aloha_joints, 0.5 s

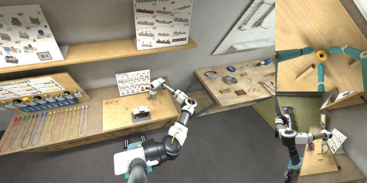R joints 72 54 -80 80 -100 83 -82, 567 -310 31, 0 0 -100, 32 -95 0, 41, tips 0 -27 199, 23 13 199, -23 13 199. Torso joints 422. Base. Camera 53 -25 1074, 53 -11 -84, -21 -98 0
[1.257, 0.935, -1.404, 1.404, -1.748, 1.449, -1.433, 0.23, 0.000, -0.027, 0.199, 0.023, 0.013, 0.199, -0.023, 0.013, 0.199, 0.422, 0.000, 0.000, 0.000]

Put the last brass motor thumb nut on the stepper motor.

[1.251, 0.934, -1.405, 1.402, -1.752, 1.441, -1.434, 0.14, 0.000, -0.017, 0.199, 0.014, 0.008, 0.199, -0.014, 0.008, 0.199, 0.422, 0.000, 0.000, 0.000]
